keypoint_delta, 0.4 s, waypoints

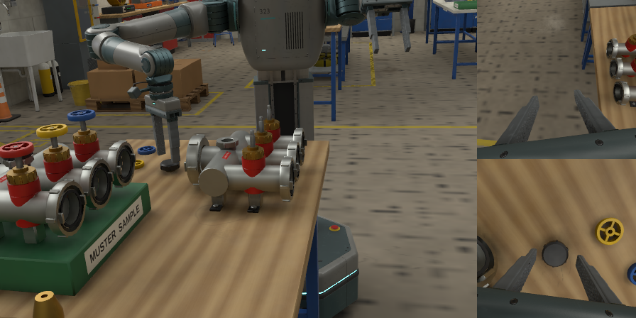R -229 464 1398, 0 100 0, -57 0 82, 78. L 389 201 1384, -2 79 -61, -100 0 4, 70. Base. Camera 513, -2 33 94, 100 6 0

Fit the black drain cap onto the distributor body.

R502523498 L500500500 B500500500
